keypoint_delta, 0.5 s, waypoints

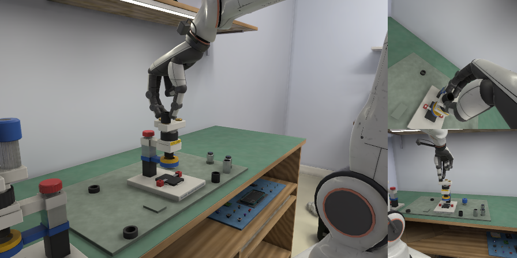R -74 112 755, -2 100 1, -82 -2 57, 19, tips 21 46 176, 34 88 178, 9 85 177, -14 59 81, -31 58 73. Base. Camera 359, 0 21 98, 100 -1 0

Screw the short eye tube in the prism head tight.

R500500497478500502522500502t501507498i499496499m500497499r499502498l500500500 B500500500
